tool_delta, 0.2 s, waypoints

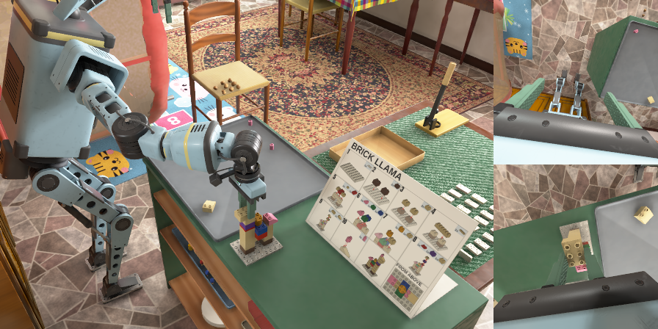R 0 869 900, 0 100 0, -54 0 84, 30. L -318 619 1690, 0 100 0, 54 0 -84, 110. Base. Camera 1036, 0 62 78, 100 0 0

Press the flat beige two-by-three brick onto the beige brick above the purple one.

R501499514499500500470 L502503500500500500500 B500500500
